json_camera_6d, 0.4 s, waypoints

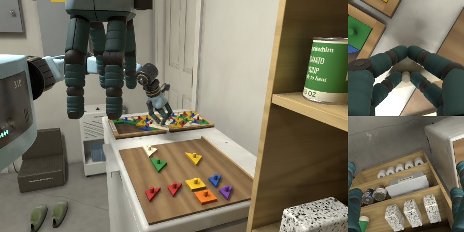R -79 -31 314, -3 95 33, -3 -33 95, 112, tips 19 -66 131, 19 66 131, -19 66 131, -19 -66 131. L -46 13 1110, 25 76 60, 77 21 -60, 0, tips 19 8 131, 19 -5 131, -19 -12 131, -19 12 131. Base. Camera 473, 2 -95 -32
{"right": {"position": [-0.079, -0.031, 0.314], "rotation": [-0.999, -0.016, -0.035, -0.028, -0.326, 0.945], "gripper": 0.112, "thumb": [0.019, -0.066, 0.131], "index": [0.019, 0.066, 0.131], "middle": [-0.019, 0.066, 0.131], "ring": [-0.019, -0.066, 0.131]}, "left": {"position": [-0.046, 0.013, 1.110], "rotation": [0.581, -0.611, 0.537, 0.775, 0.212, -0.596], "gripper": 0.000, "thumb": [0.019, 0.008, 0.131], "index": [0.019, -0.005, 0.131], "middle": [-0.019, -0.012, 0.131], "ring": [-0.019, 0.012, 0.131]}, "base": [0.000, 0.000, 0.000]}

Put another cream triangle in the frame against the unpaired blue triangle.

{"right": {"position": [-0.079, -0.031, 0.314], "rotation": [-0.999, -0.015, -0.034, -0.028, -0.326, 0.945], "gripper": 0.112, "thumb": [0.019, -0.066, 0.131], "index": [0.019, 0.066, 0.131], "middle": [-0.019, 0.066, 0.131], "ring": [-0.019, -0.066, 0.131]}, "left": {"position": [-0.147, 0.002, 1.184], "rotation": [-0.047, -0.694, 0.718, 0.998, 0.003, 0.069], "gripper": 0.000, "thumb": [0.019, 0.005, 0.129], "index": [0.019, 0.000, 0.129], "middle": [-0.019, -0.007, 0.130], "ring": [-0.019, 0.008, 0.129]}, "base": [0.000, 0.000, 0.000]}
